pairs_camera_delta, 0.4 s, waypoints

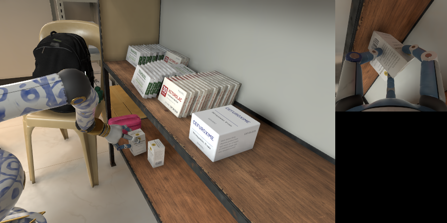R -168 138 1062, 65 36 67, 57 -81 -11, 53, tips 0 -30 145, 33 17 146, -32 17 146. Camera 732, 6 -87 -48

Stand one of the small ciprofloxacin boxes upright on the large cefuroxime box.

position x=-12 y=-38 z=-71 rotation rx=+0.7 ry=-9.3 rz=-5.1 grip=-15 thumb thumb_x=+0 thumb_y=+1 thumb_z=+0 index index_x=-14 index_y=-1 index_z=-3 middle middle_x=+13 middle_y=-1 middle_z=-3
